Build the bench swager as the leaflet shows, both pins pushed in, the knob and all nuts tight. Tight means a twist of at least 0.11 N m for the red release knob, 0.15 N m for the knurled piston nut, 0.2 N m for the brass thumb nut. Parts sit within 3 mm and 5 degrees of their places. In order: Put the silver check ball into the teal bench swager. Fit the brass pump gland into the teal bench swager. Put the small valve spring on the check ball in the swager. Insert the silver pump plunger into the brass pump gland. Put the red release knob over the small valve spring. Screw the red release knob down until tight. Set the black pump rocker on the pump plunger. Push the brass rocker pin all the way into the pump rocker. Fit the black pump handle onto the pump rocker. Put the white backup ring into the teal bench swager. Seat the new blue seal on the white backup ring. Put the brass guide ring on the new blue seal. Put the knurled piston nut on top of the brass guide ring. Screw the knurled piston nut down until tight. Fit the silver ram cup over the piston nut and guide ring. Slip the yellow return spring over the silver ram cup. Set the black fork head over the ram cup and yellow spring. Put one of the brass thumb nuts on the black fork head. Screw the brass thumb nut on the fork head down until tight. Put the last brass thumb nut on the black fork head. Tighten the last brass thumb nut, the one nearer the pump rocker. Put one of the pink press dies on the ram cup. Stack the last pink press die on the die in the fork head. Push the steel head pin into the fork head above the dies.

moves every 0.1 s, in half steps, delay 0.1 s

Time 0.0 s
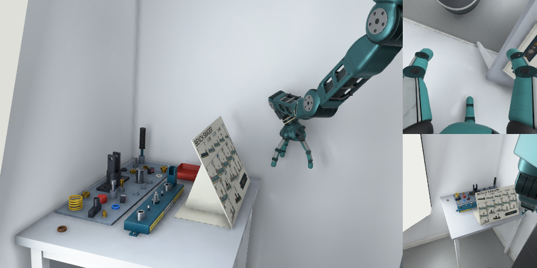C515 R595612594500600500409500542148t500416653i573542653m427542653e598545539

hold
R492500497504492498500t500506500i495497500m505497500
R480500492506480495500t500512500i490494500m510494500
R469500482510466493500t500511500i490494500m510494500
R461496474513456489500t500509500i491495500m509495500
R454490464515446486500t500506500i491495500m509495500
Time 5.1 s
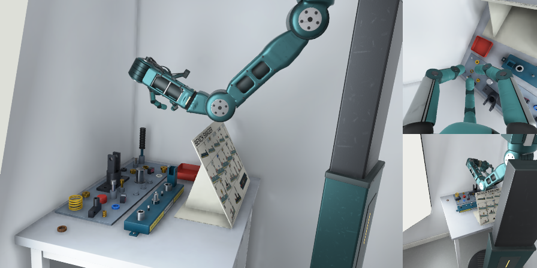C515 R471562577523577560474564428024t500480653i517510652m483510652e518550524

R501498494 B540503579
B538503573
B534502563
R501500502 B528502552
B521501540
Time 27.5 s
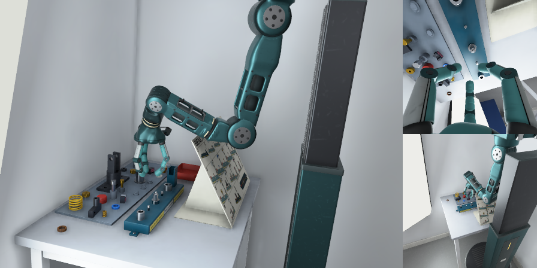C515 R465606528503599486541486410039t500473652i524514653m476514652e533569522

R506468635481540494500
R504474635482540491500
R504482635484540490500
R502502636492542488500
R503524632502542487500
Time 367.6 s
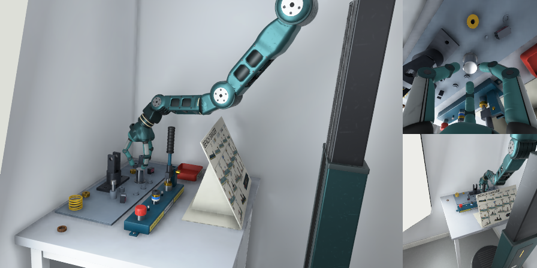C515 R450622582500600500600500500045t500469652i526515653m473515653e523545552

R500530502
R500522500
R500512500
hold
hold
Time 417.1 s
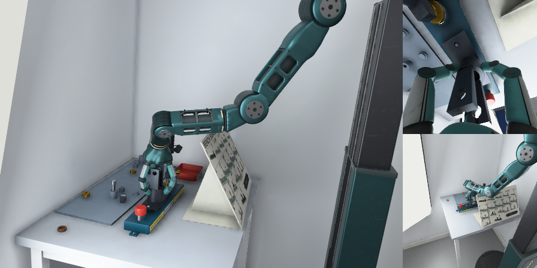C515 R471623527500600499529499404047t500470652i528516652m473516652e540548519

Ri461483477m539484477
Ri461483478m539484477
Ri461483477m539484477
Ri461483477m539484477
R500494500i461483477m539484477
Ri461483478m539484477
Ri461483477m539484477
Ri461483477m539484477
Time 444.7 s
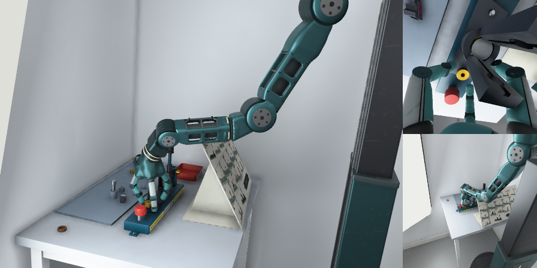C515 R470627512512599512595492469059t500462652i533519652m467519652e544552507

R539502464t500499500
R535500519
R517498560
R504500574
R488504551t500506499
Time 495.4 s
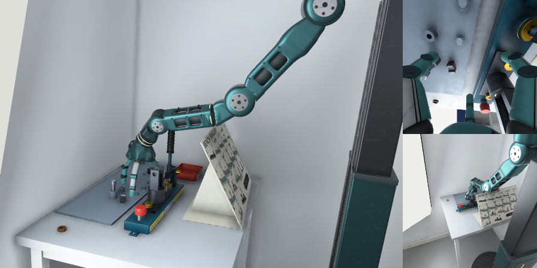C515 R455627538498599490581496441130t500426653i564537652m437536653e532545524

R564498460
R555502489
R531504523i507504498
R466496534
R433502514i499500500
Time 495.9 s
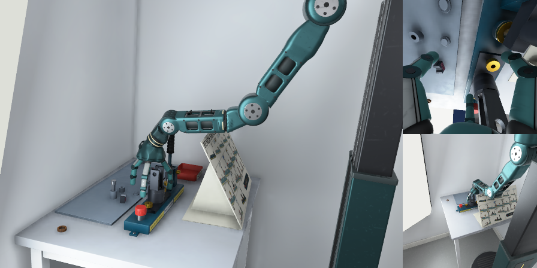C515 R464626539497599490581496442131t500426653i564537652m437536653e542551523

R457504485
R510504466
R549500458
R562498461
R556502491i506503499
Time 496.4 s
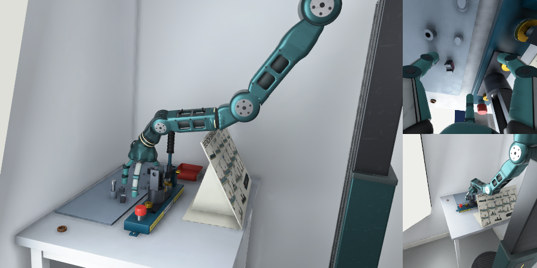C515 R458626538495600492583499444124t500426653i556532654m437536653e537548522

R536506519i511507498
R479500522i507504498
R438498506i502501500
R458502484i499499500
R507504471
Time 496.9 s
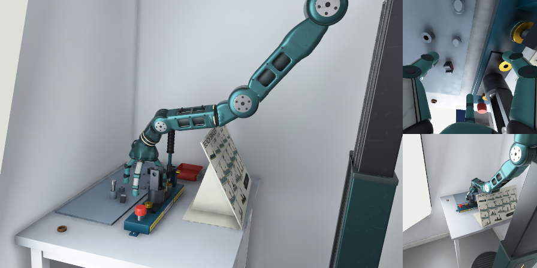C515 R456626538497599490581496441132t500426653i566538652m437536653e534546524

R546502465
R561500463i498499500
R554504492
R529506521i501501500
R464496535
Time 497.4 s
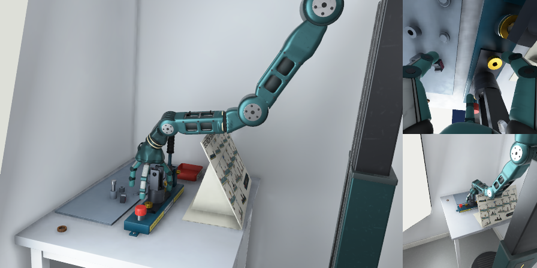C515 R464627537497599490582496442130t500426653i564537652m437536653e543551521

R433502514
R457504487
R510504466
R549500458
R560496463
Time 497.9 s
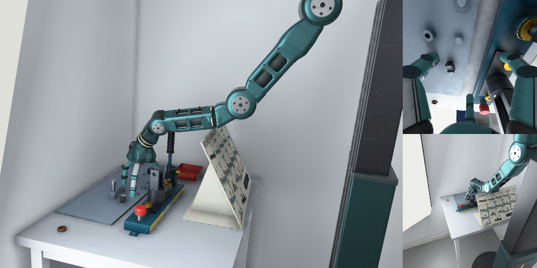C515 R456627538497600491581497442128t500426653i561535653m437536653e534546523

R554500492i505503498
R524500527
R464498537
R430504517i499500500
R439504506
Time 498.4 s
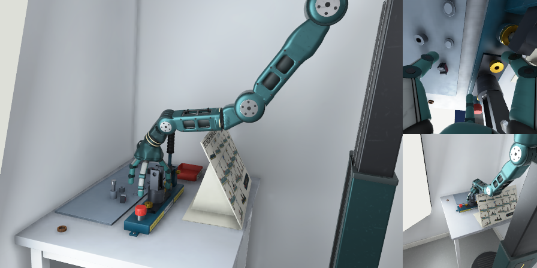C515 R460626539497599490581496441131t500426653i564537652m437536653e539549524

hold
hold
hold
hold
hold
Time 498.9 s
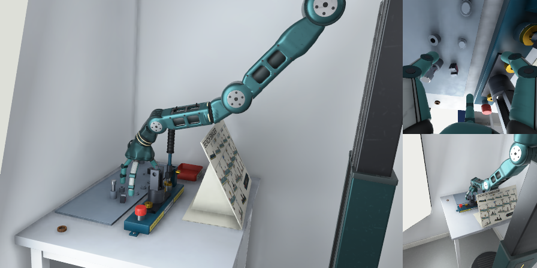C515 R455626540497599489580496441130t500426653i564537652m437536653e530543525

hold
R497502503
hold
hold
hold
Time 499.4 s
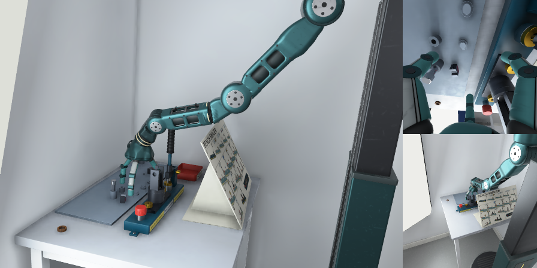C515 R454627540498599489580496441130t500426653i564537652m437536653e530543525

hold
R516502481
R531502463
R548502456
R556502462
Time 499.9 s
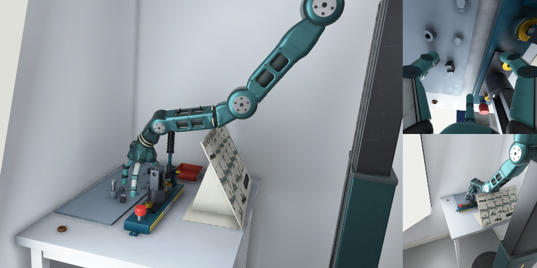C515 R457626538496600491581498442129t500426653i561536653m437536653e534546523

R550504495
R517498533
R463498539
R433504514
R457502485
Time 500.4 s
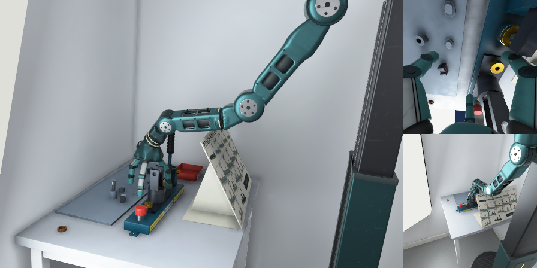C515 R459626540497599490581496441131t500426653i564537652m437536653e538548524

R509502464
R549500458
R560496463
R552500494
R519500530i499500500
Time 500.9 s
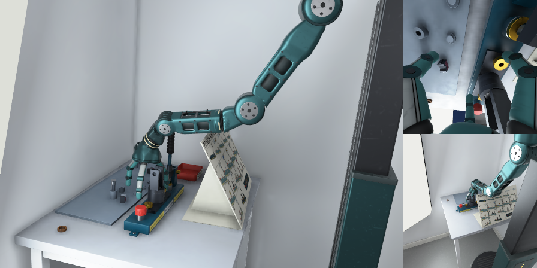C515 R463627535497599489582496443132t500426653i566538652m437536653e540550522

R461498540
R431504514
R457502485
R511502464
R551500457
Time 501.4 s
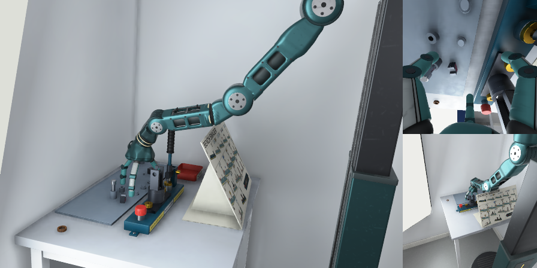C515 R455627538498599489580495441131t500426653i564537652m437536653e531544524

R561496465
R550500495
R514498536
R461500541
R433504514
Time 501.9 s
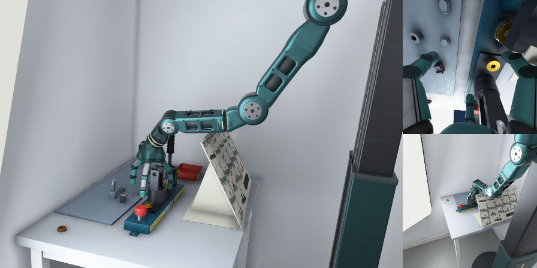C515 R463626539497599490581496441131t500426653i565537652m437536653e541550523

R458502482
R511500462
R551500457
R560498463
R552502494
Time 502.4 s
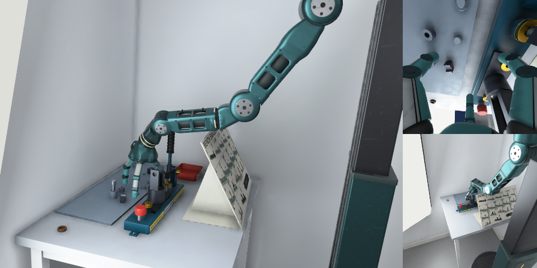C515 R458627538496600491583499444128t500426653i560535653m437536653e537548522

R521500530
R463498539
R433504514
R457502485
R509502464
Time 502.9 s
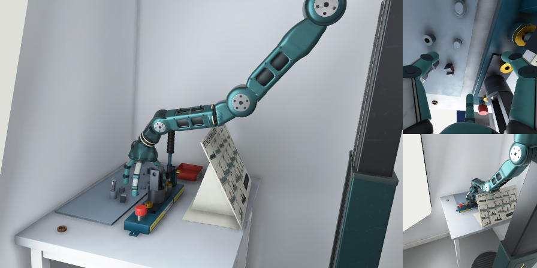C515 R455627539497599489581496441131t500426653i564537652m437536653e533545524

R551500457
R561498465
R552502494
R517498533
R461498540
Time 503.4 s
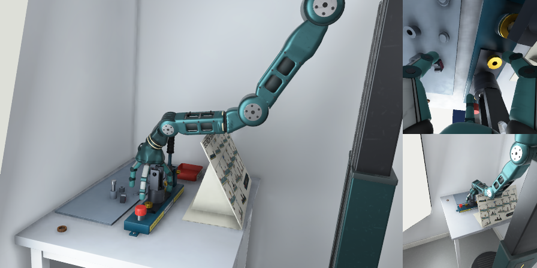C515 R464627537497599490581496442131t500426653i565537652m437536653e542551521

R432504516
R458502484
R511500462
R551500457
R561498459
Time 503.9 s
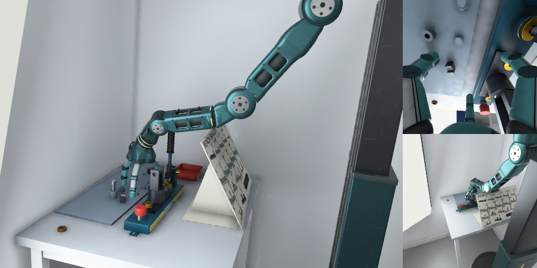C515 R456627538497600491581497442129t500426653i562536653m437536653e534546523

R554502456
hold
hold
hold
hold
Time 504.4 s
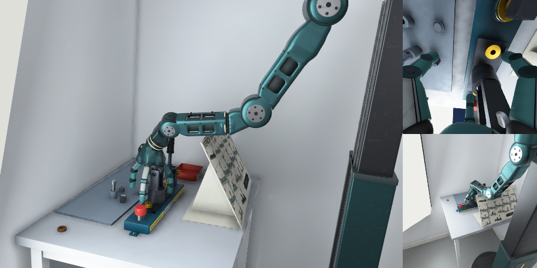C515 R464627531497599490581496441131t500426653i565537652m437536653e543551520

R500500506
R502498522
R500498554
R478500558
R442502530
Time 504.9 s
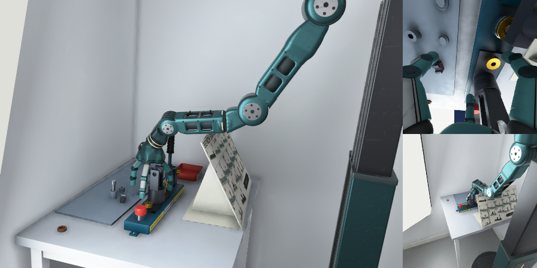C515 R464627539497599489580496441131t500426653i564537652m437536653e542551522

R442500493
R484498465
R534502456
R555498458
R556500479i501501500
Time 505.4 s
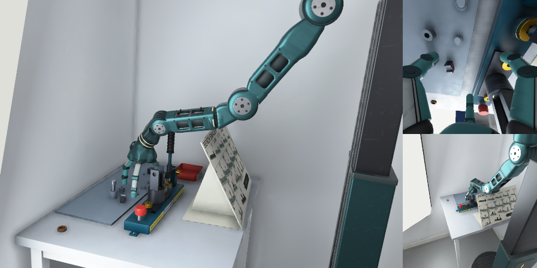C515 R457627537496600492582498443129t500426653i562536653m437536653e535547523

R538502517
R485496545
R439502529
R439504498
R484502471
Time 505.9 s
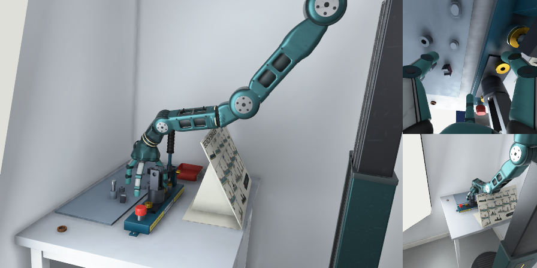C515 R457627540497599489581496441131t500426653i564537653m437536653e535546524

R535500460
R558496460
R556500479
R543504513i505503498
R501500527i503501499
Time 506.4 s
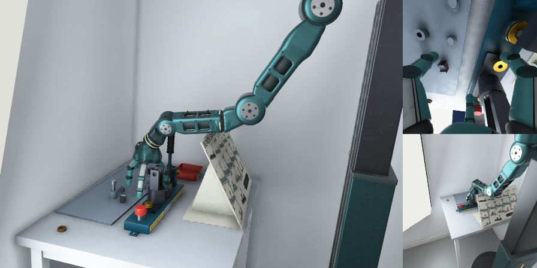C515 R463628537497599489582496444130t500426653i564537653m437536653e541550522

R444498521i501500500
R441502497
R483502476i499499500
R532502465
R556498460
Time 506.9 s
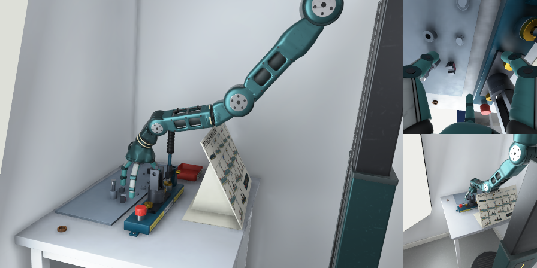C515 R456627538498599490581496441130t500426653i563536653m437536653e532545523

R558500478
R545504513i507504498
R513506524i513507498
R452498515
R445500494i501501500
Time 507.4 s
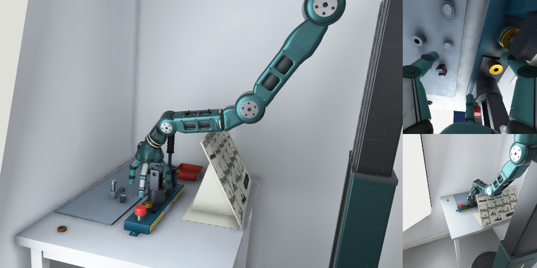C515 R461627540497599489581496442131t500426653i564537652m437536653e540549524

R483502474
R530504465i498499500
R554498463
R558500478
R541502514
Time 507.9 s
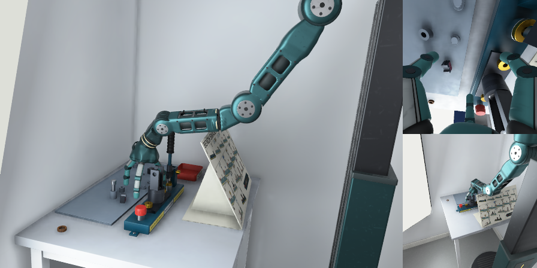C515 R461627537497599490582497443133t500426653i566538652m437536653e538549522

R487496543
R440502531
R438504500
R484502471
R535500460
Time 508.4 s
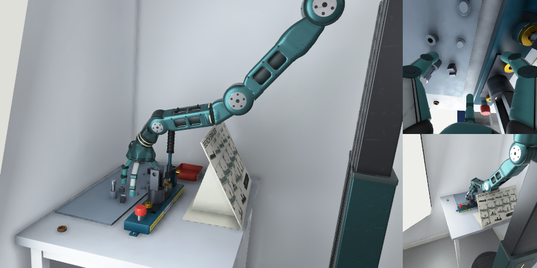C515 R455628539498599489581495441130t500426653i564537652m437536653e531544524

R559496457
R556500477
R535502515
R485496545
R442502532
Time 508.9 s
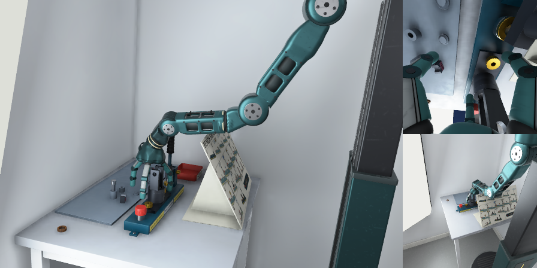C515 R464627538497599490581496441131t500426653i564537652m437536653e542551522

R430504510
R459502501
hold
hold
R505496497
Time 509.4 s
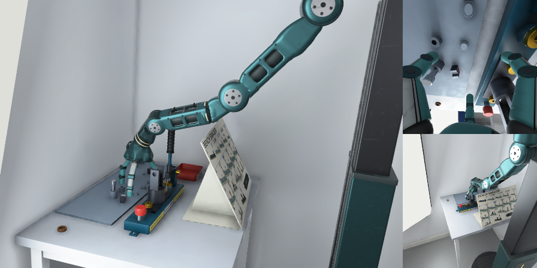C515 R453628540498599489580495441130t500426653i564537652m437536653e528542525

R508500492
R520502474
R537502461
R551500459
R555502475
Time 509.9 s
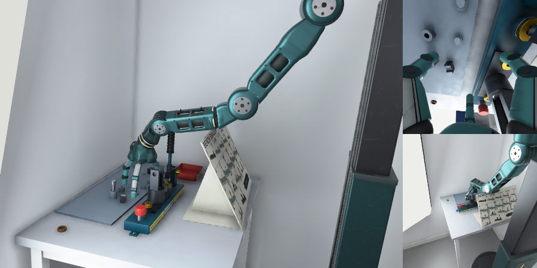C515 R457627538496600491582498443129t500426653i561536653m437536653e535547523

R544504511
R501498533i499499500
R445498525
R438502502
R475502478
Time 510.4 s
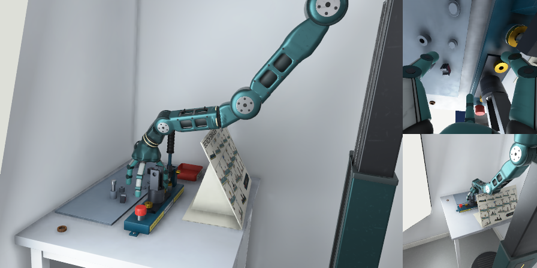C515 R457627539497599490581496441130t500426653i564537652m437536653e536547524

R528504464
R555498458
R559500474i502501500
R548504508i508504499
R519506524i513507498
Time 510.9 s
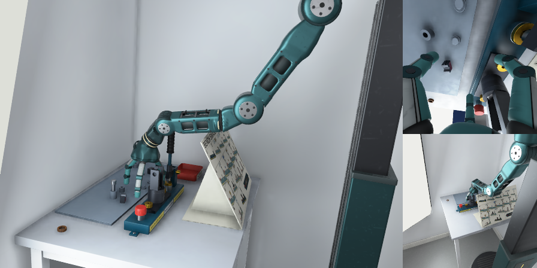C515 R460627538496599490583498444125t500426653i556533654m437536653e540550522

R460498519i507504498
R440500500i501501499
R473502478i498499500
R522504467
R554500463
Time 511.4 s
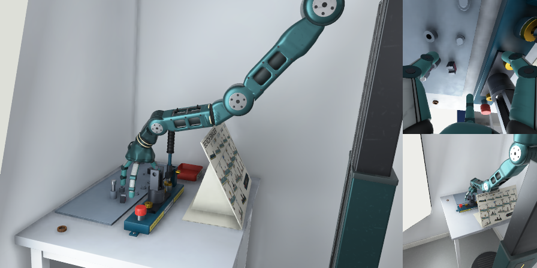C515 R456628537498599490581496441131t500426653i564537652m437536653e531544524

R559500474
R547504506
R521506525i510506498
R478508516i516509497
R446500498i512507497
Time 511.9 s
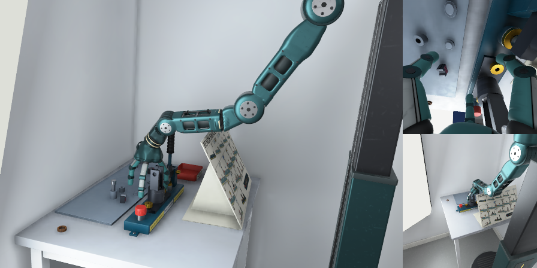C515 R461628540498599490582496443128t500426653i560535654m437536653e540549523

R472498479i502501499
R516502467i498499500
R548502464
R558502470
R549504503
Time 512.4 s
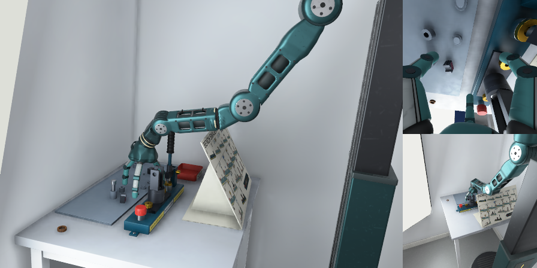C515 R458627538496600492583499444127t500426653i559534653m437536653e537548522

R526508526i507504499
R482508519i514508498
R446500500i511506498
R466498480i503502499
R512502468i499500500
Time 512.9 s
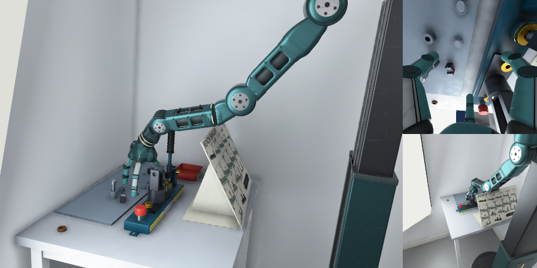C515 R455627539497599490581496441131t500426653i565538652m437536653e532544524

R545498461
R553494465
R533494493
R514496521i507504498
R505496519i510506497
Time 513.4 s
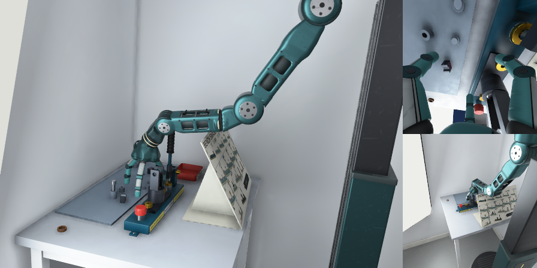C515 R459626538496599490583498444124t500426653i555532655m437536653e540550522

R501498512i511506497
R498500509i503502499
Ri499500500
R500502506
R500496500t500504500i496498501m502499500
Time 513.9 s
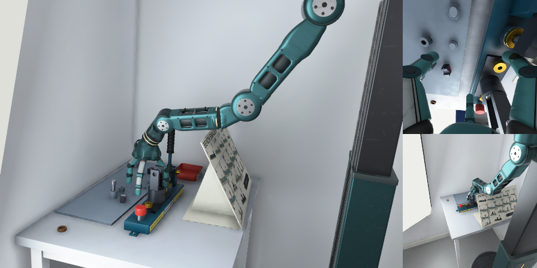C515 R460626541498599489581496441131t500426653i565537652m437536653e538548524

R501478498502502499500t500510500i492495501m507496500
R501458496501504498500t500511500i489493501m510494500
R502442493504514493500t500509500i490494500m510494500
R506434492508526490500t500505500i491495500m510494500
R508432490511536487500t500504500i491495500m510494500
